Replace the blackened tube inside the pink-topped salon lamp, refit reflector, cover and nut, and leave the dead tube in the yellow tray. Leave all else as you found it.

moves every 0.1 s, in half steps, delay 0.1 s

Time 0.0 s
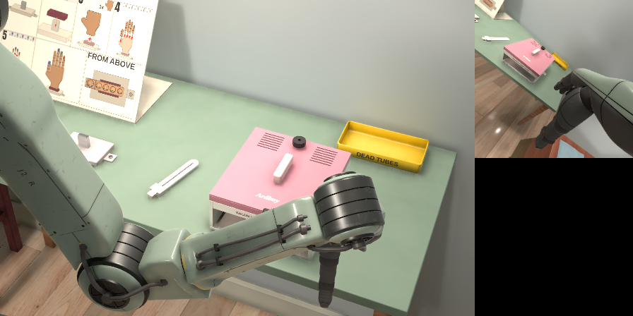C540 R541699434500600500534500594115t519487648i527625649m505626650r484626645e463685418

hold
R500494500
R500480500e500482500
R500466500e498464500
R500460500e498458500
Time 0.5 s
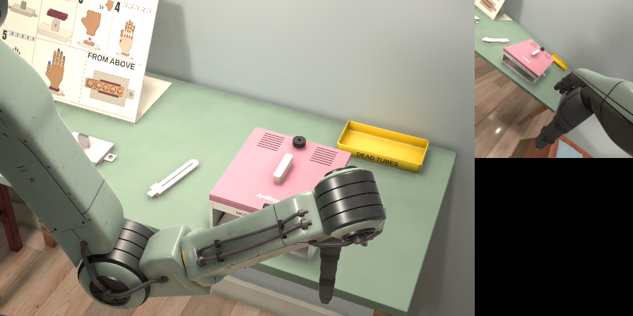C540 R541696434500600500534500594115t519487648i527625649m505626650r484626645e464684418

R498466500e498462500
R498478500e498476500
hold
hold
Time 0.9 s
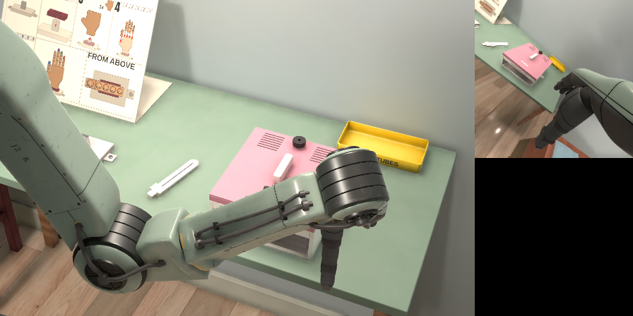C540 R541690434500600500534500594115t519487648i527625649m505626650r484626645e463676418

hold
B507500500
B519500500
B532500500
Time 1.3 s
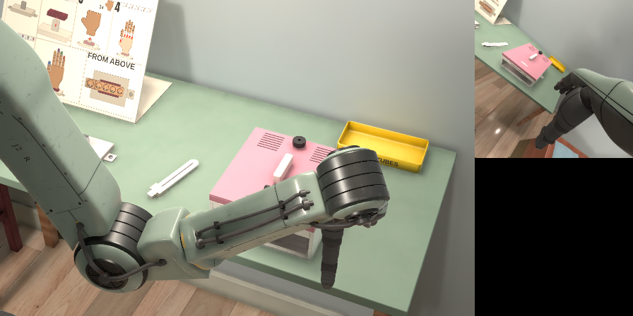C540 R542690435500600500534500594115t519487648i527625649m505626650r484626645e464676419

B542500500
B548500501
B549500501
B545500500
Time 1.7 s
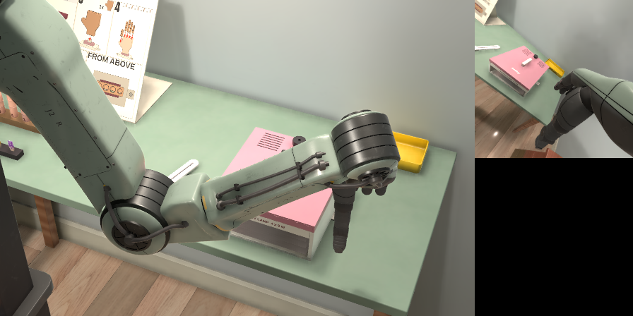C540 R548690454500600500533500594115t519487648i527625649m505626650r484626645e470676436

B536500500
B524500500
B511500500
hold
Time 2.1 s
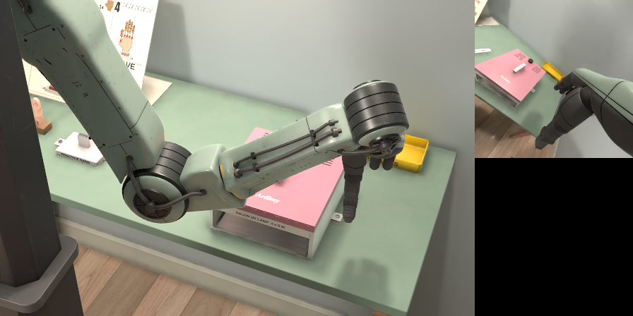C540 R553690468499600499533501594115t519487648i527625649m505626650r484626645e475676451

hold
hold
hold
hold
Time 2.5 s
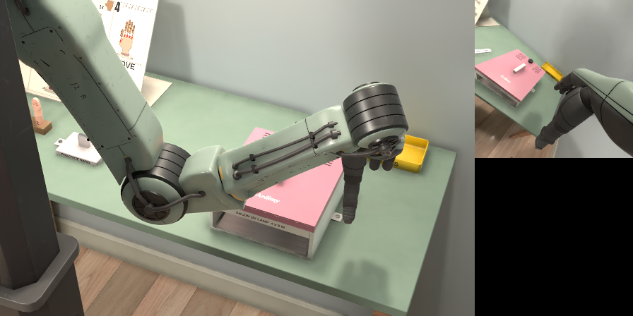C540 R553690467500600500533500594115t519487648i527625649m505626650r484626645e475676452

hold
Ri501500500r500492501
Ri502500500m501500500r500462497
Ri503500500m502500500r502428468
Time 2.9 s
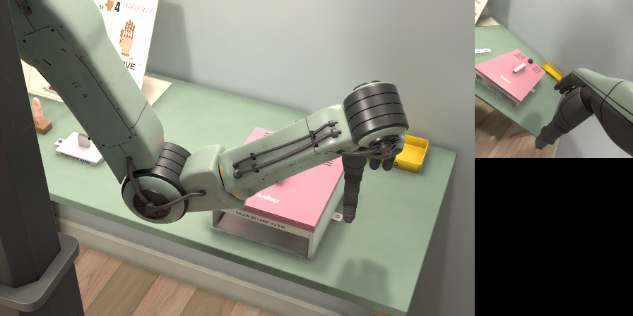C540 R553690467500600500533500594115t519487648i527625649m505626650r484625646e475676452

Rm503500500r502435444
Rr504463440
hold
hold
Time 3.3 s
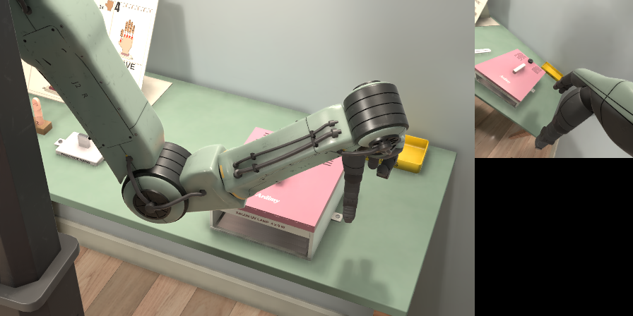C540 R553690467500600500533500594115t519487647i530625649m508626650r486549588e475676452

Rr500500496
R497502507500504500500t500503501i500494501m500497500
R494506522500514500500t500506501i500491501m500493500
R489512537500526500500t500509501i500489500m500490500
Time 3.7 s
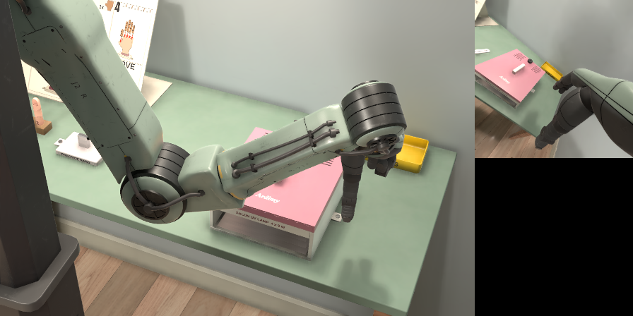C540 R553690468499600500536500593115t520488648i530621650m508624650r487549580e475676452

R486516552500532500500t500511501i500490500m500489500
R485518560500536498500t500511500i500490500m500489500
R488518562500536498500t500511500i500489500m500489500
R488520562502536500500t500510500i500489500m500489500
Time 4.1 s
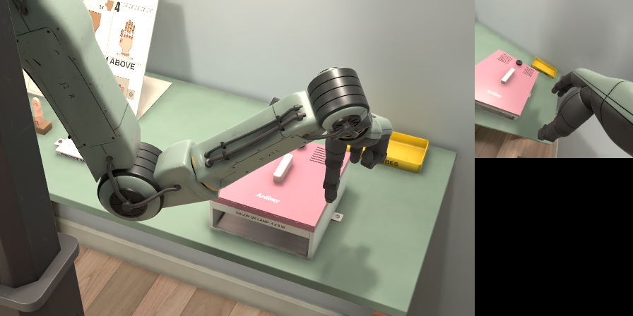C540 R550694480499600500559501581088t520502649i530608650m508611650r487549580e465680457

R487520560502536500500t500510500i501489500m500489500
R485520560500536498500t500510500i501489500m500489500
R486518562500536498500t500509500i500489500m500489500
R486518562502536498500t500509500i500494500m500489500
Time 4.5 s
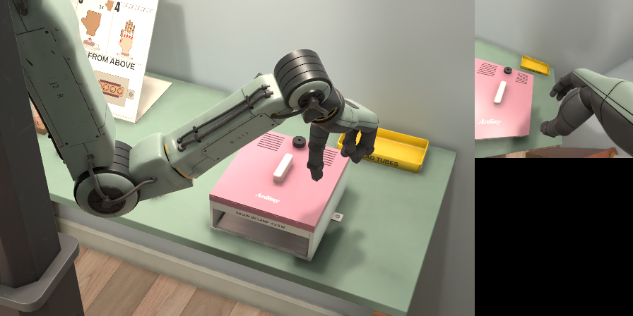C540 R547699493499600500579501561062t520514649i531594650m508597650r487549580e453683462

R488520562502536500500t500509500i500495500m500495500
R488520562500536500500t500509500i500496500m500495500
R488520562500536500500t500502499
R485520560502536500500t501518496i499488498m500488497r500500497
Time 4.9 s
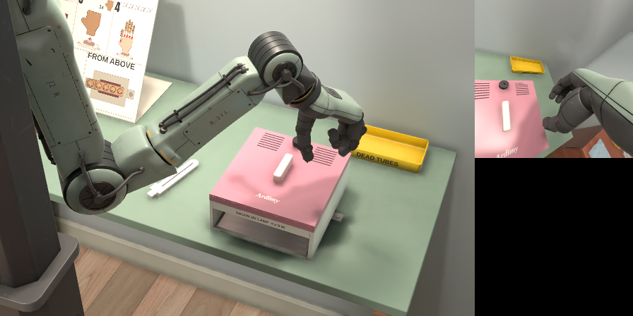C540 R544703507500600500593501536044t520524649i531587650m508588650r487549580e446684465

R485520560502536498500t500501500i500499500m500498500r500500499
R486520562500536500500t500509499i500496499m500496499
R488520562500536500500t499494502i500505501m500504502r500500502
R488520562500536500500r500500501
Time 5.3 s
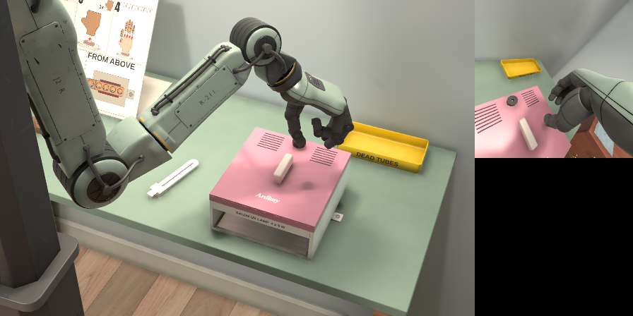C540 R541707521500600500600500509032t520532648i531582649m508583649r487549579e446684468

R488520562500536500500m500503501
R488518562502538500500
R487520560502536500500
R489522549500532502500
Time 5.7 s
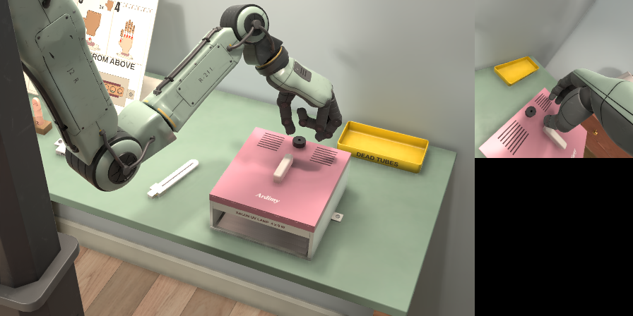C540 R538712535500600500598499480039t519527649i530585650m508586650r487549580e450682477

R494522532500526502500
R497518515500518500500
R499508504
hold
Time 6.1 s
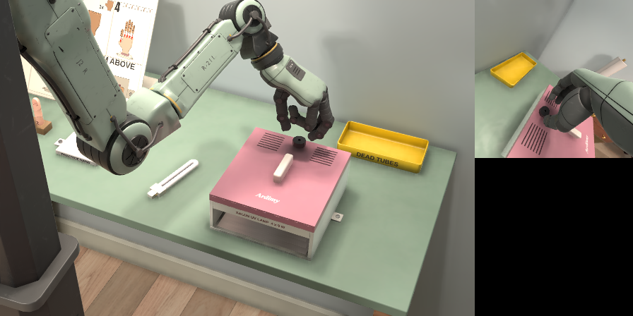C540 R537716541500600499593500463039t519527649i530585650m508586650r487549580e453680484

hold
hold
R500514502t500505500i500497500m500496500
R501528504t500507500i500495500m500494500
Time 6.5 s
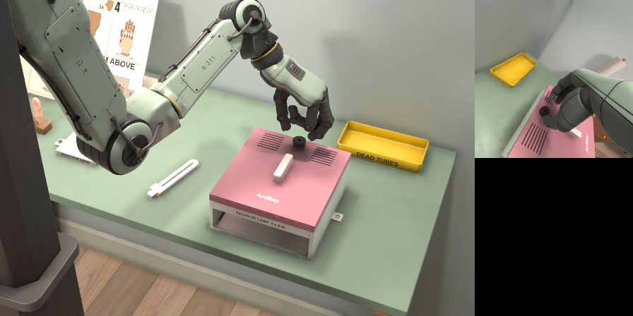C540 R537716541500600500593500463039t519527649i530585650m508586650r487549580e453680484

R501530504i500495500
R500526502t500506500i500495500m500494500
R500522500t500505500i500495500m500494500
R500514498t500505500i500495500m500494500
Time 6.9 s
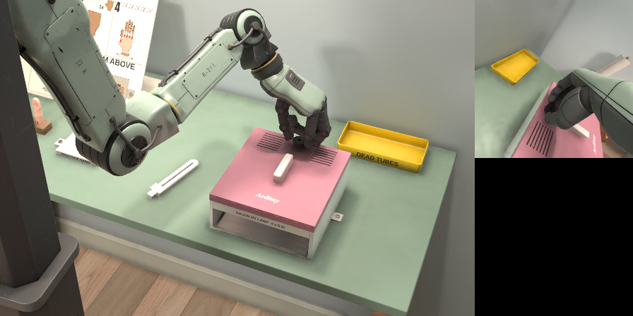C540 R537723541500600500593500463025t519535649i530579650m508578650r487549580e453680484

R500508498t500500499i500494500m500494500
Rt500503499i500499499m500499499
Rt502515496i499494498m500495497r500500498
Rt503528491i499490496m499490495r500500496
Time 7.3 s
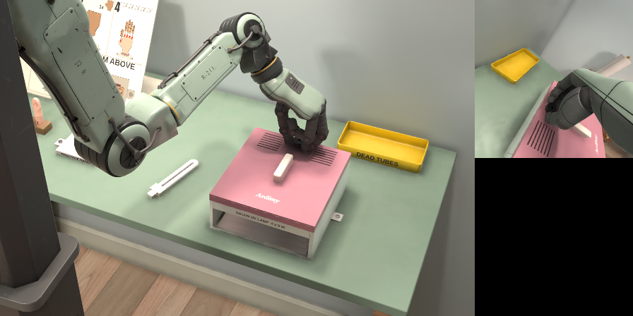C540 R537724541500600500593500463021t519534649i531575650m508574650r487549580e452681483

Rt504536487i498485495m499486494
Rt504534487m499486494r500500496
Ri497484495r500500497
R502500500500496500500r500500497
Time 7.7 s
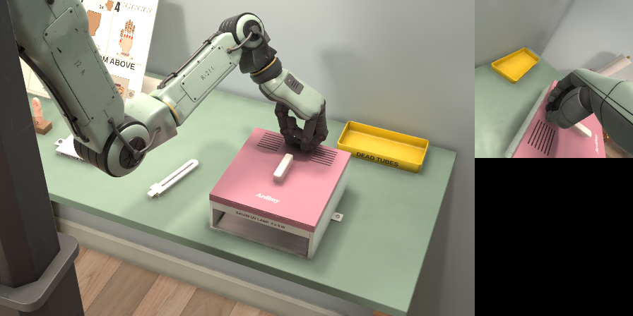C540 R536724541500600500593500463017t519538649i531575650m508573649r487549575e452681483

R502500502500470500500r500501497
R502500500500444500500
R502500500502432500500r500501497
R502500500502434500500
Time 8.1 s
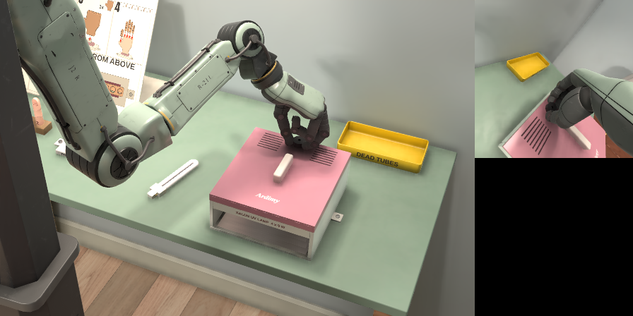C540 R536724541500600500600500491017t519538649i530575650m507573649r487550571e450682479

R502500502500438500500i498484494r500501497
R502500502500440500500
R500500502502440500500
R500500502502440500500r500501499
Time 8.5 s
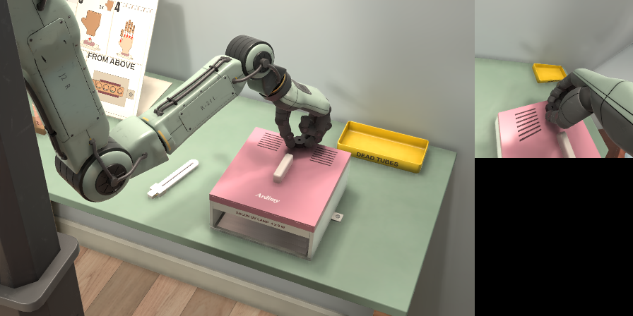C540 R537724541500600499592501539017t519538649i530575650m507573649r487551568e446684472

R500500502500442500500
R500500502500442500500
R500500502500440500500
R500500502500440500500
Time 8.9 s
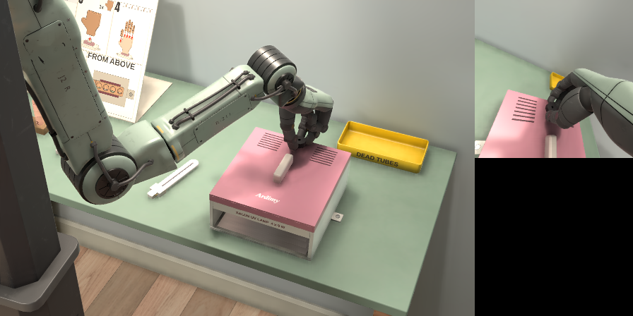C540 R537724541500600500565500576017t519538649i530575650m507573649r487551568e448683470

R500500502500440500500
R500500502500434502500
R500502502500428502500
R498502502500428500500
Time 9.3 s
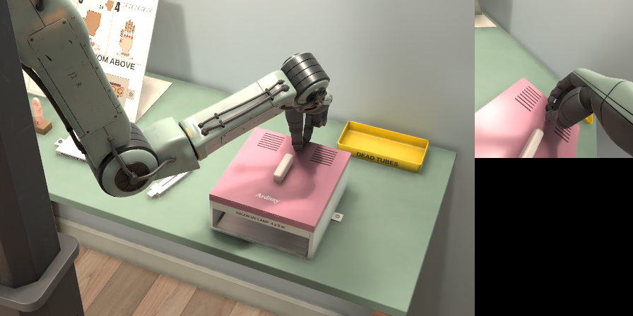C540 R537724541500600500521500598017t519538649i530575650m507573649r487551568e457681473

R498500502500448500500
R498500502498478502500
hold
hold
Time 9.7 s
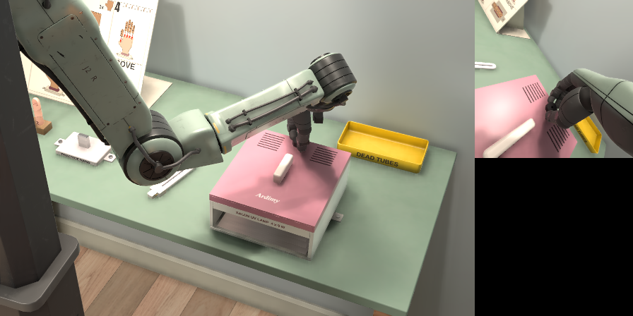C540 R537724541500600500490500600017t519538649i530575650m507573649r487551568e467678476

R498500502t502522493i499489497m500492497
R499500504t500505498i500497499m500498499
R502500508t500499500i500501500m500501500
R505500513
R507498517t500501500i500502500m500502500
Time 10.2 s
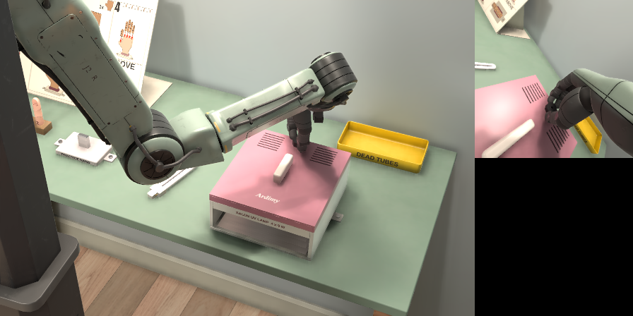C540 R537724542500600500490500600020t520534649i531575650m508573649r487551568e468678476

R510498518500502500500i500502500m500502500
R515498526500514500500t500503499i500504500m500504500
R519500533500526500500t500501498i500508500m500508500r500498504
R507502537500530500500t502501498m500508501r500497507
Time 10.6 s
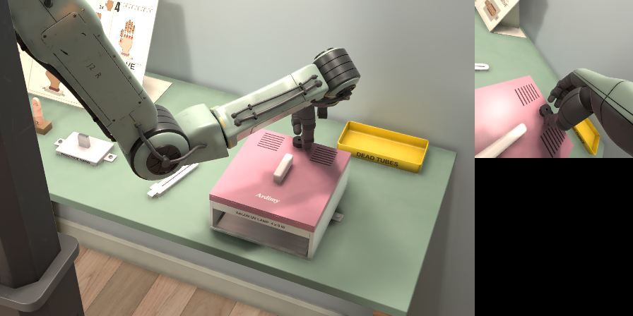C540 R540723545500600500495500600029t518528650i530577650m508575649r487551568e470677478

R494504534498532500500i500504500r500498509
R480502524498534500500r500499507
R469502510500534500500t505501500r500500505
R466500490500532500500t508498501
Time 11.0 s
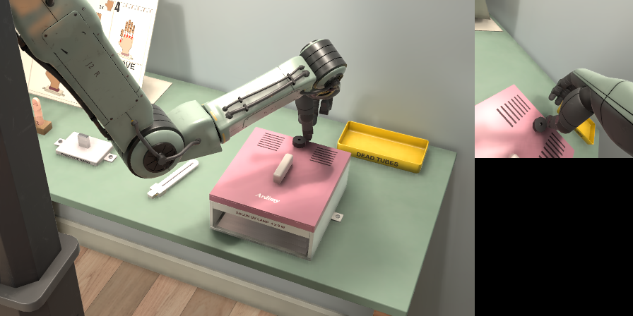C540 R541724552500600500518500598033t514531647i530584650m508583650r487549577e466678479

R472500473500532500500m501501500r500500502
R489502463500534500500t503493502
R504502458498534500500t500492502
R521502463498532500500t498492501
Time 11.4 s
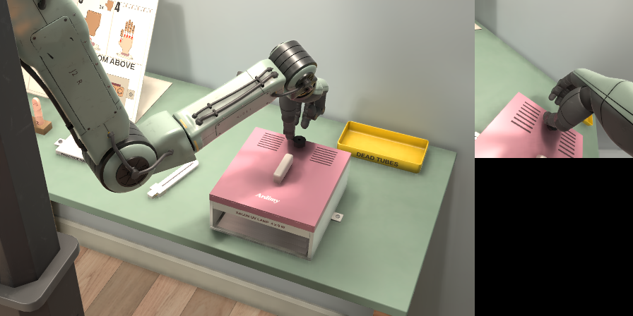C540 R535723549500600501541499591032t524533648i530584650m508584650r487548580e455682474

R533502473500530500500t495494501
R539500490500530500500t494498500
R538502505500530500500
R532502518500530500500t496504499
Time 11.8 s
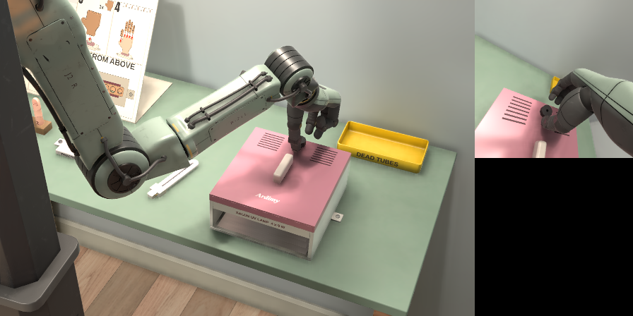C540 R542724543500600500562500578043t522522649i530584650m509584650r487548580e454682473

R519502527500530500500t499507499
R502500532500530498500t502508499
R485500529500532498500t505508500
R471500516500532500500t509504501
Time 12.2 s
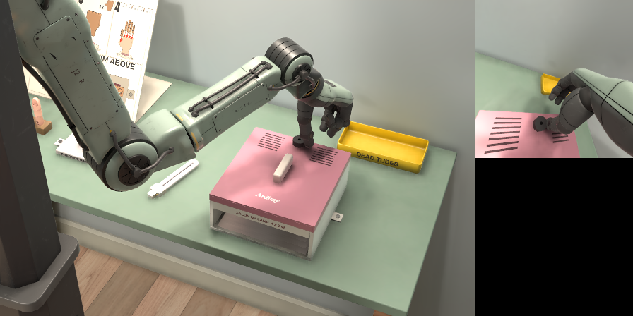C540 R547724547500600500579500562037t512527648i530584650m509584650r487548580e456681476

R461500499500532500500t509498502
R462502481498532500500t506494502
R471504467498530502500t502490502
R490504459500530502500t498489501
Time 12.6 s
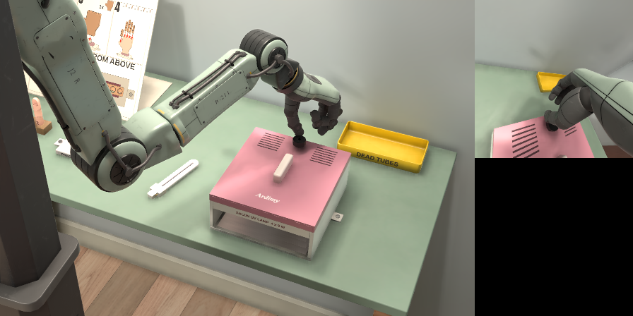C540 R541723548500600500591499541028t524537648i530584650m509584650r487548580e451682476

R504504456498530500500t495491501
R519502462498530500500t492495500
R530502474498530500500t492500500
R535502489498532500500t494504499
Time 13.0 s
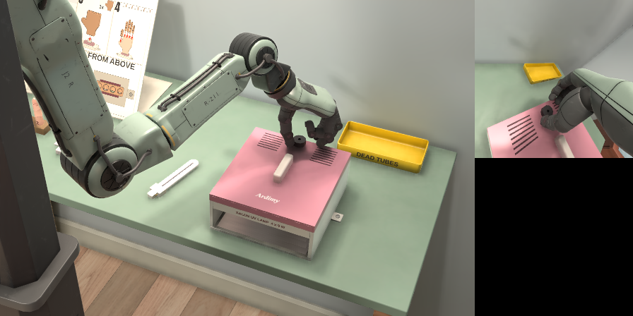C540 R541723539500600501598500518043t523522650i530584650m509584650r487548580e448683474

R536502505500532500500t497507499
R522502520500530500500t501508499
R508500529498530500500t505508499
R488500531498532500500t509504500
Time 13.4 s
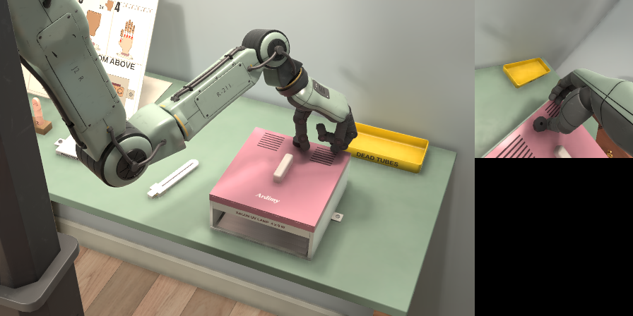C540 R548724539500600501600500494038t511527648i530584650m509584650r487548580e454681479

R470502524500532500500t509499501
R461504510500532500500t507494502
R456504496498528500500t503488503
R461504489498516502500t498487503
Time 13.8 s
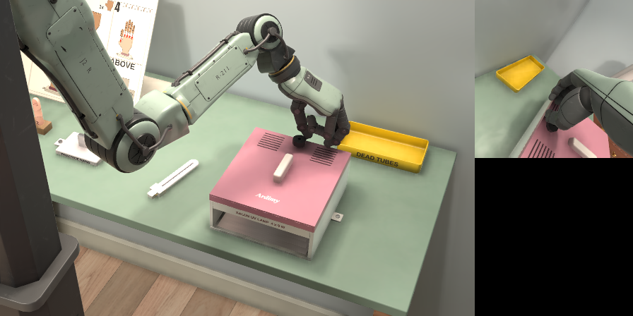C540 R544723543501600501595500470026t524539647i530584650m509584650r487548580e456679485

R471506489498506502500t496489502
R478506492t495494501
R483504495t497500500
Rt498503499
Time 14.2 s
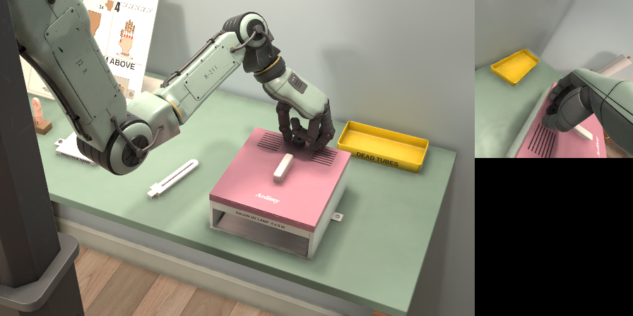C540 R538724541500600500593500463040t522525650i530584650m509584650r487548580e453680484

Rt499504499
hold
hold
R500498500t500504500i500498500m500496500
R500494502t500505500i500496500m500495500
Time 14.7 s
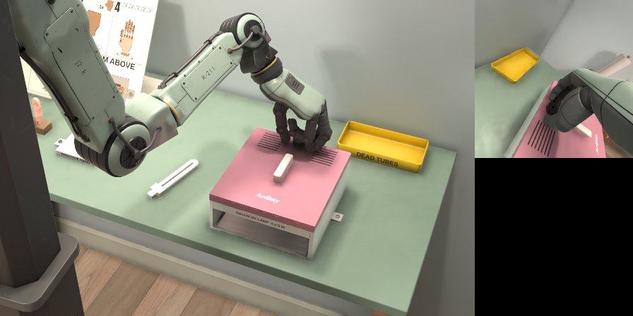C540 R537724541500600500593500463037t520528649i530584650m509584650r487548580e452681483

Rm500495500
Rt499505500i500496500m500494500
Rt499504500i500496500m500495500
Rt500504500i500496500m500494500
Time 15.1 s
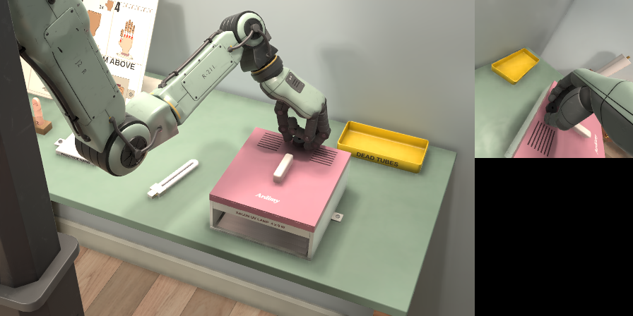C540 R537724541500600500593500463027t520533649i530580650m509578650r487548580e453681484

Rt500499500i500496501m500499500
Ri500496500
Ri500495500
R498500500500494500500i500494499
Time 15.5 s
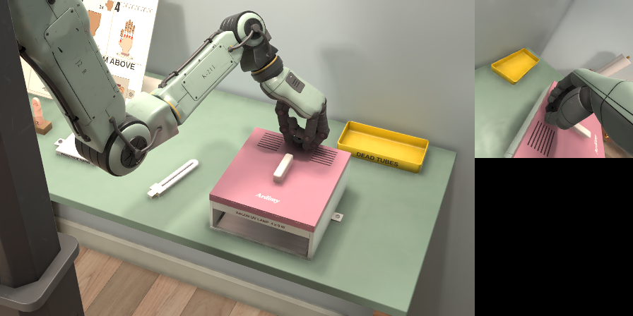C540 R537724541500600500593500463023t519534649i530575650m509576651r487548580e453681484

R498500500500470500500t500507499i500497499m499496499r500500499
R498500500500444500500t501512497i499495498m499494497r500500496
R498500498500432500500t501517495i499493497m499491496
R500500498502434500500t501515496r500500496
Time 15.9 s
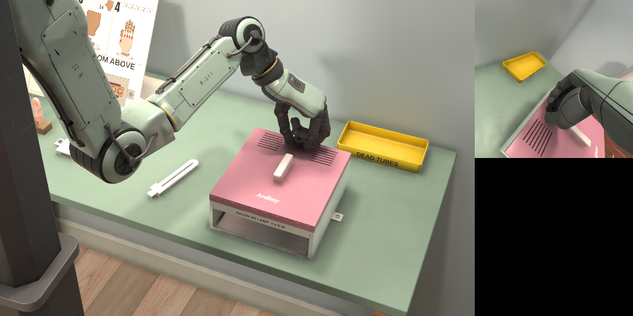C540 R537724542500600499599500485019t520535649i531573650m508575650r487549579e450682479

R500500498502438500500i499492498r500500497
R500500498502438500500r500500497
R500500498500440500500r500500497
R500500500500440500500m500492497r500501497
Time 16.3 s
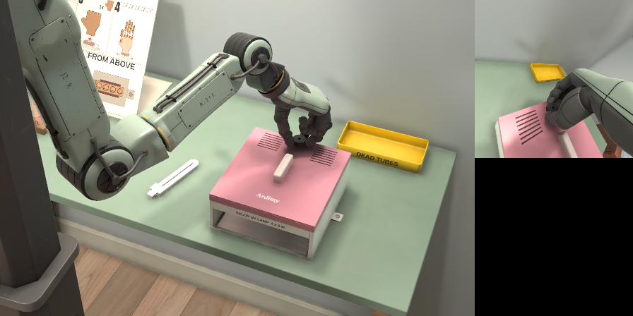C540 R537724541500600500594500533018t520536648i531572650m508575650r487549574e446684472

R500500500502440500500
R502498498502442500500r500501497
R502498498500440500500
R500500500500438500500r500501497
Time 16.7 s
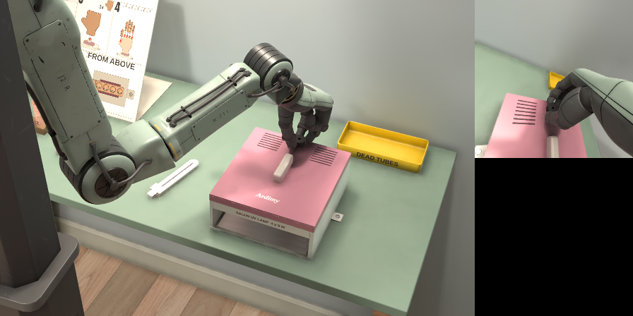C540 R537724541500600500570500572018t519536648i531572650m508575650r487550571e449683470

R500500500500438500500
R502500500500436502500
R502500500500430502500r500501499
R500500500500426502500
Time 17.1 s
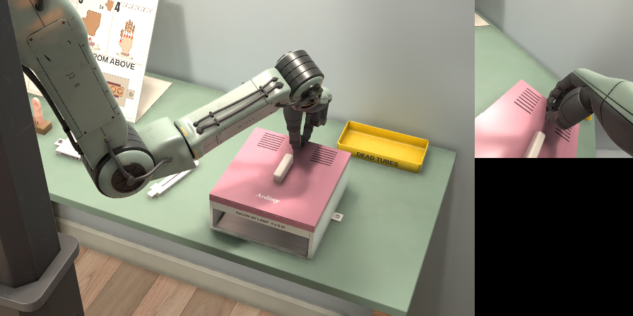C540 R537724541500600500528500596018t519536648i531572650m508575650r487551568e457681473

R502498500500438502500
R502498500500454500500
R500496500500462500500
R500494500500464500500
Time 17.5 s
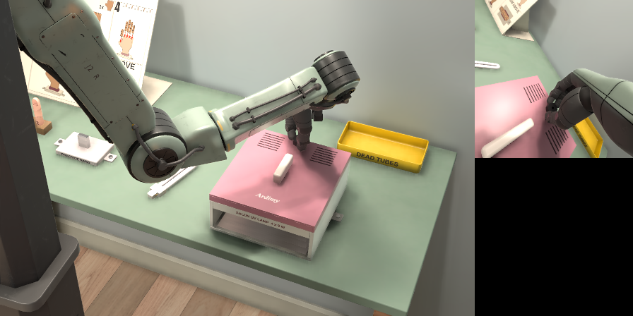C540 R537724541501600500481500598018t520536649i531572650m508575650r487551567e469677477

R502494500498464500500
R502496500498466502500
R500496500500476502500
R500496500500490500500
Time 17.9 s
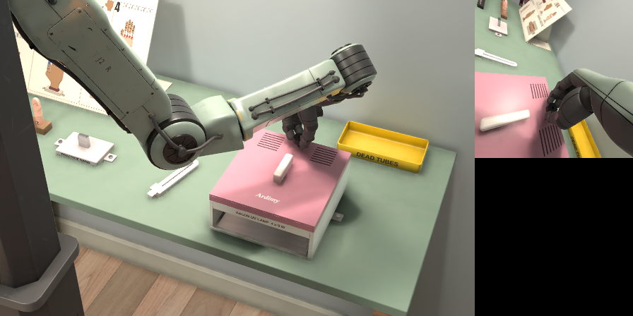C540 R537723541500600500455500589018t520536649i531572650m508575650r487551567e477673481

Rt500514496
Rt500510497i499495498m500495498
hold
R500492500
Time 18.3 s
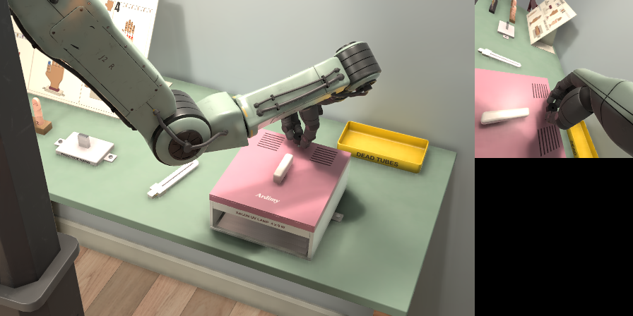C540 R537722541500600500451500587018t519536648i531572650m508575650r487551567e478672481

R500482500500504500500
R502478512500512500500
R505482526500522500500
R508490539500530500500
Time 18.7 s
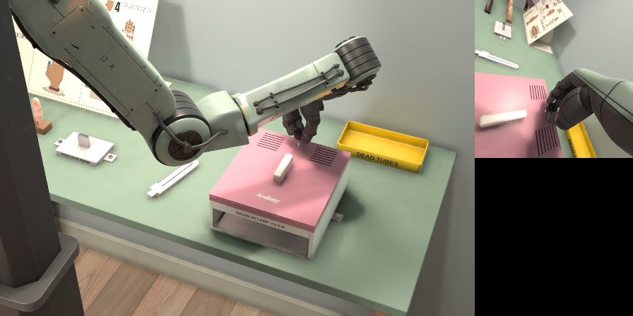C540 R537719542500600500455500589018t519536648i531572649m508575650r487551567e478672481

R510496551500534500500
R513498557500536500500t501512497m500494498
R513500559502536500500t501514497i498494498m500493498
R513502557502536500500t501515496
